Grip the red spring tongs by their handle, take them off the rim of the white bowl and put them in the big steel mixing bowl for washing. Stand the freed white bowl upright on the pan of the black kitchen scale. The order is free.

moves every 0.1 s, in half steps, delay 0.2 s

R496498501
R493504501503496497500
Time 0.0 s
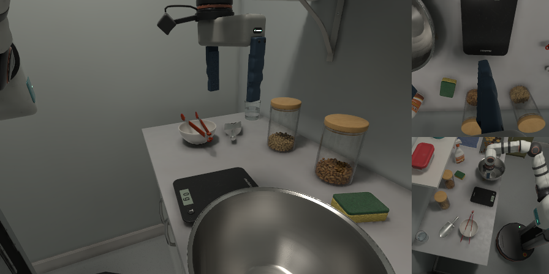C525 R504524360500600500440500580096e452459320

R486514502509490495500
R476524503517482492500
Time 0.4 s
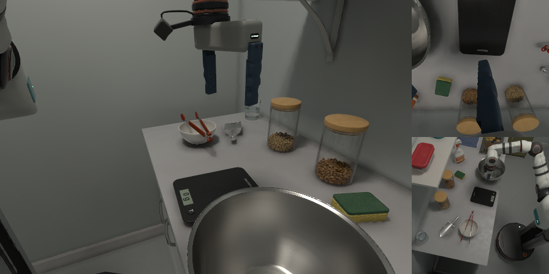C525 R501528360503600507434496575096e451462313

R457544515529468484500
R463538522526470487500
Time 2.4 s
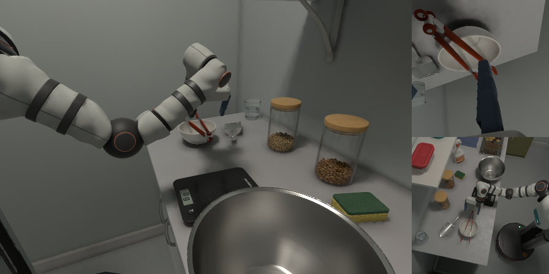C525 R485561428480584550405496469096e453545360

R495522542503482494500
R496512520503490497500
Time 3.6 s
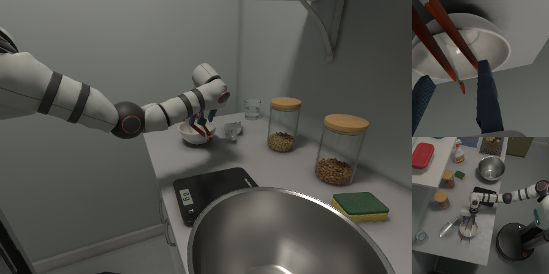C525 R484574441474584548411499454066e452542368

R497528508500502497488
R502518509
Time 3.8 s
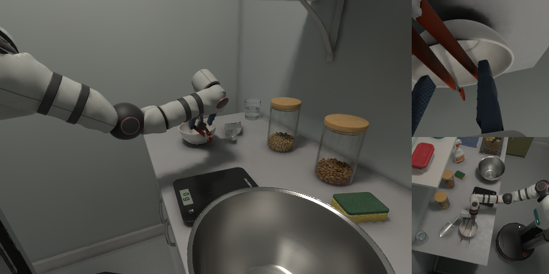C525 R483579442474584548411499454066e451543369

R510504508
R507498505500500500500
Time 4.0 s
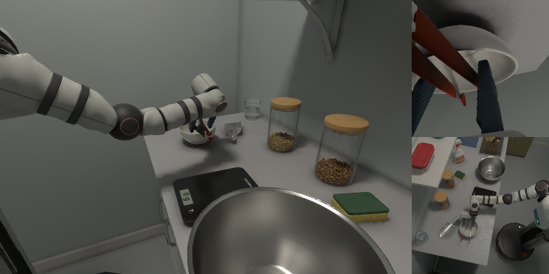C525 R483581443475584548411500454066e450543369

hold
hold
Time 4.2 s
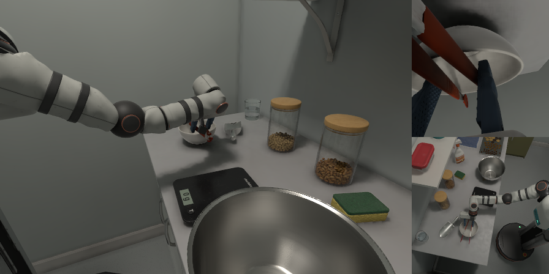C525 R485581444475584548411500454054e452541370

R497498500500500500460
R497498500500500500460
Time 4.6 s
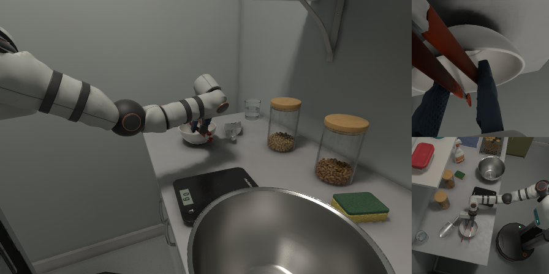C525 R485581443475584548411500454016e452541370

R497496500
R497486500
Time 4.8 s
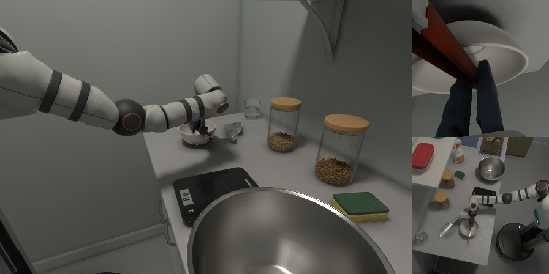C525 R485581444475584548411500454011e452541370

R499472501
R497460500
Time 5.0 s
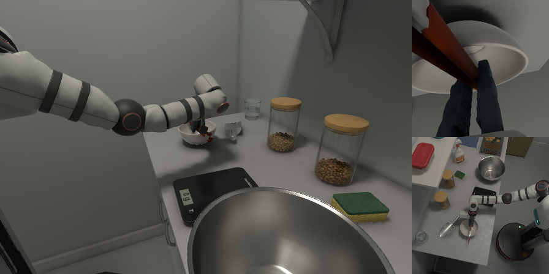C525 R485580443475584548411500454011e452541370

R496456501
R497462500
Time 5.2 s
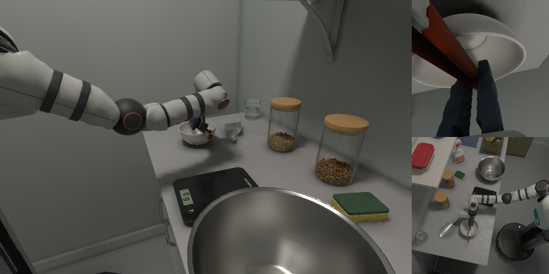C525 R485576444475584548411500454011e452540370

R497470500
R497482500
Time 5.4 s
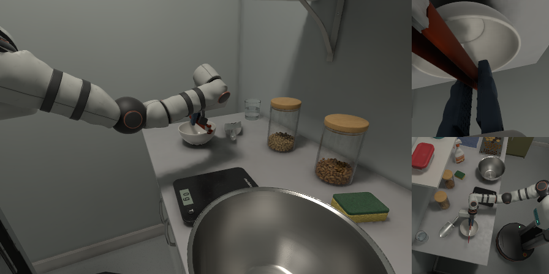C525 R485572444475584548411500454011e453539371

hold
hold
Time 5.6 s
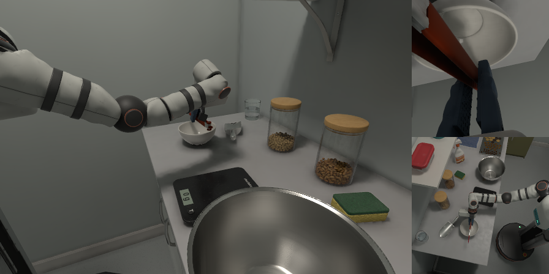C525 R485570443475584548411500454011e453538371

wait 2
R496498501
hold
R494498500
hold
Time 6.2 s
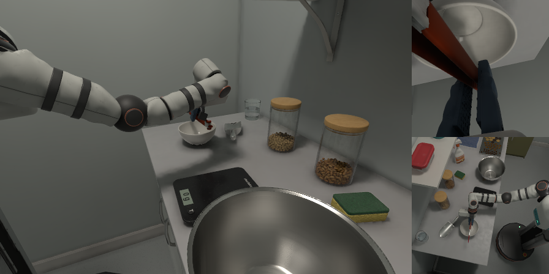C525 R485570444475584548411500454011e453538371

R496498501
hold
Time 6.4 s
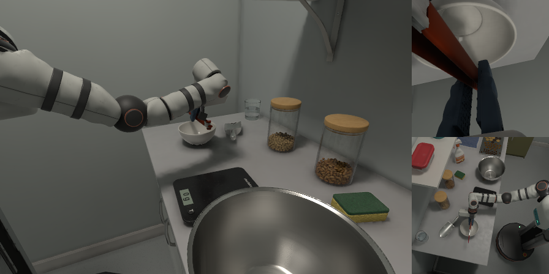C525 R485570444475584548411500454011e453539371

R499496499
R509492483502494496500
R524484464500488492500
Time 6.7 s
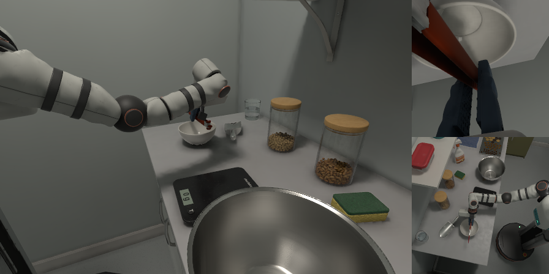C525 R485569444475584548411500454011e453539371

R540476443502484487500
R552470426502478485500
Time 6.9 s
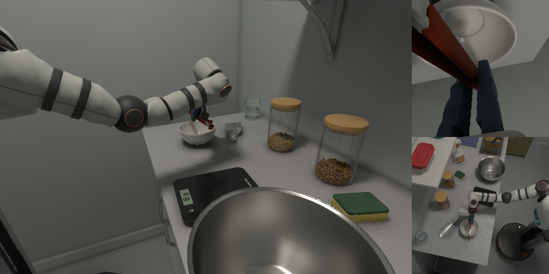C525 R488568440475585547413503450011e455538369

R558468415502474482500
R561466410502474482500
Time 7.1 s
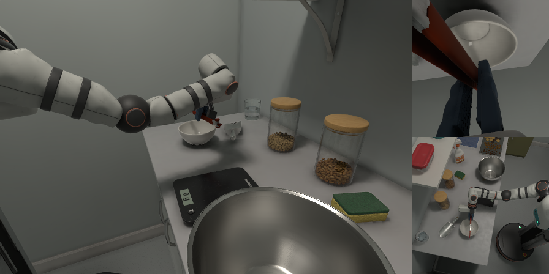C525 R492566434477585547416507446011e456538367

R563466408502472479500
R561466410502472479500
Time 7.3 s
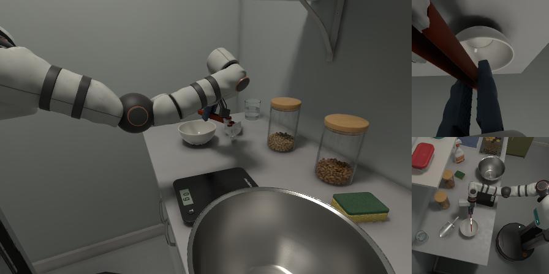C525 R501561422478587545425515435011e462534359

R558466410501472480500
R559466407500472479500
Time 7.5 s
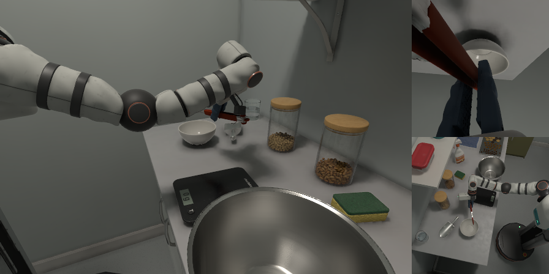C525 R508558412480588544434521428011e465530354

R557464405501472477500
R554462405501472477500
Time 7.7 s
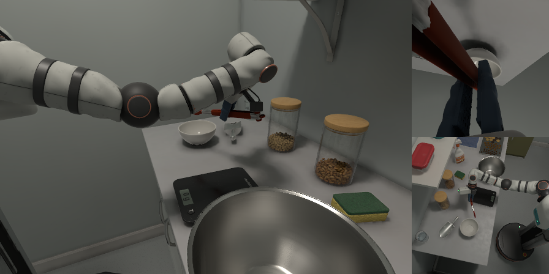C525 R515554401482589542444526421011e468526349

R550460403500470476500
R546458402500470476500
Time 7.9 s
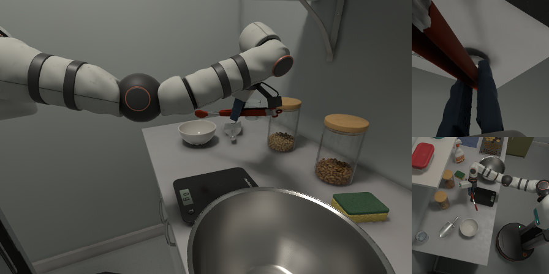C525 R521550391486590541456531416011e470521345

R540456402500468473500
R538454401499466472500
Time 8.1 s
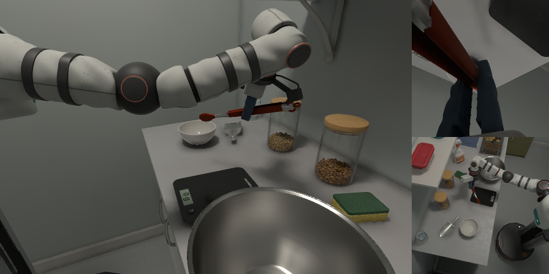C525 R527546380489591539469535411011e471515340

R532454398496464471500
R525456399493462471500
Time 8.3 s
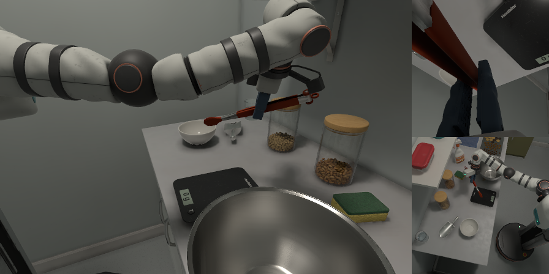C525 R532541369494592538485537408011e472510335

R518460403493460471500
R510468410491458473500
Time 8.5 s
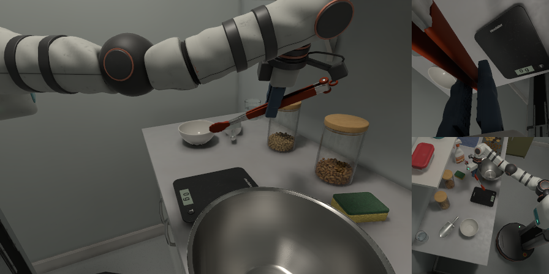C525 R535536357499593536502536407011e472505331

R504480418489456475500
R501492426486454478500
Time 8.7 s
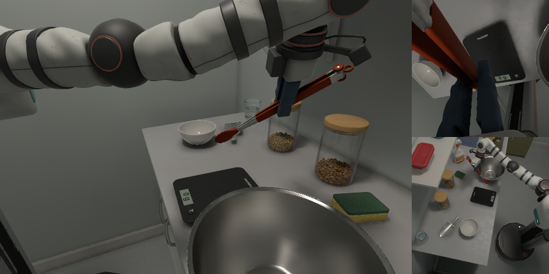C525 R537533347503594534521532408011e471502327

R496506436484454482500
R494520446484454485500
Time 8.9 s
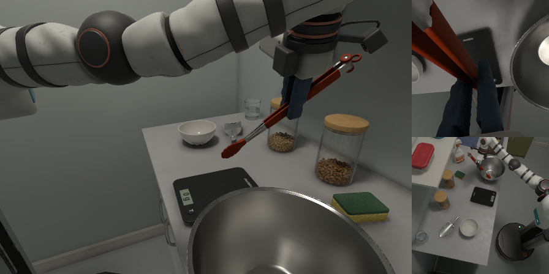C525 R537532339506595530540525412011e470501324

R492538456482454489500
R492554461479454492500
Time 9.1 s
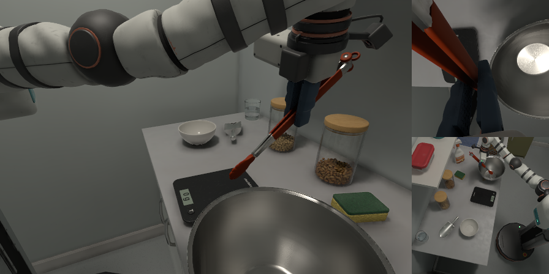C525 R537534332507597525556517419011e470503321

R493568468479452495500
R493578474480454496500
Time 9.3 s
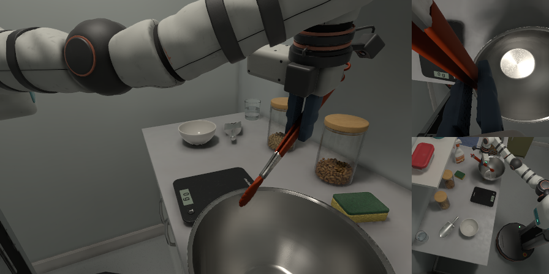C525 R537540328507598519570509429011e469506320

R493584477480456496500
R493582480480460499500
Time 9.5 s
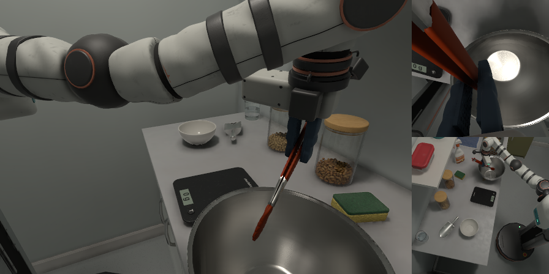C525 R537549325505599512582503443011e469510319

R492568488486472499500
R493550495492482500500
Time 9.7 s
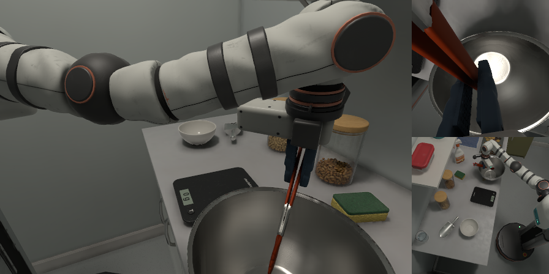C525 R537559322505600506590498457011e468515318

R494534497494490500500
R496524498497496500500
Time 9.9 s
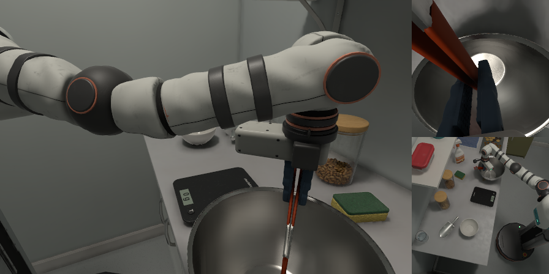C525 R537565321505600503593497464011e467517318

R494522500
R494520500
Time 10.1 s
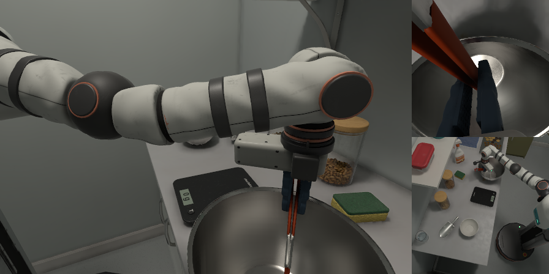C525 R537568321505600502594496465011e467518318

R496510501
hold
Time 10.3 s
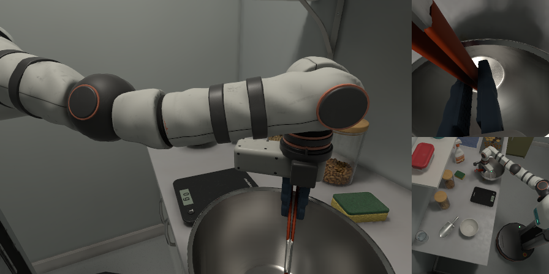C525 R536571321505600501594496465011e467519318

hold
hold
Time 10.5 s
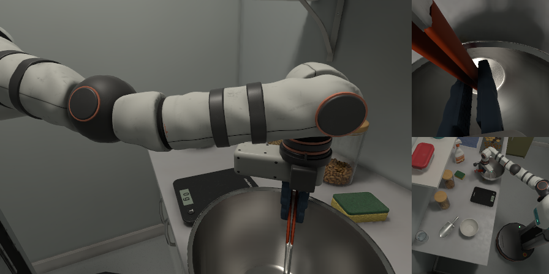C525 R537571321505600502594496465011e467519318

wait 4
R492504497
R492510491499500499512
R495506491
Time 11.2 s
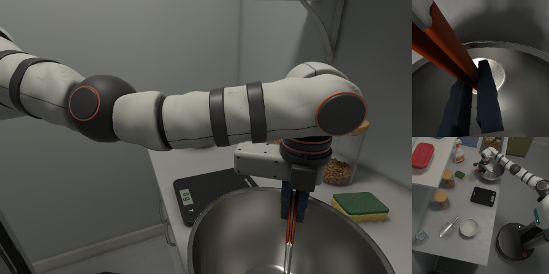C525 R537571321505600502594496465011e467520318

R497500497500500500525
R500496500
